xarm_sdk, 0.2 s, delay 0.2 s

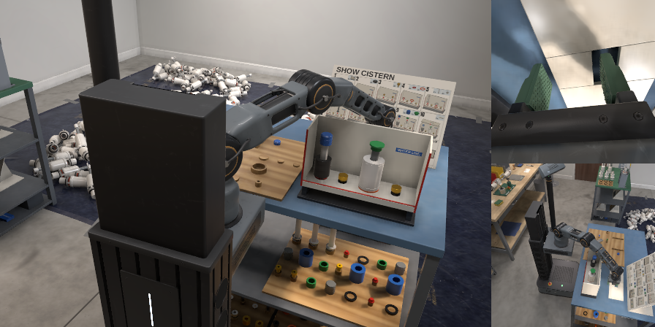R 572 -338 20, 0 0 -100, 100 -4 0, 61. Base. Camera -730 -365 701, 83 29 -48, 35 -94 3
arm.set_servo_cartesian([572.0, -338.5, 20.2, -180.0, 0.2, 87.5])
arm.set_gripper_position(555)
base.move(0.0, 0.0, 0.0)

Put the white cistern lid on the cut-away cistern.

arm.set_servo_cartesian([571.9, -338.4, 15.8, -180.0, 0.2, 87.5])
arm.set_gripper_position(319)
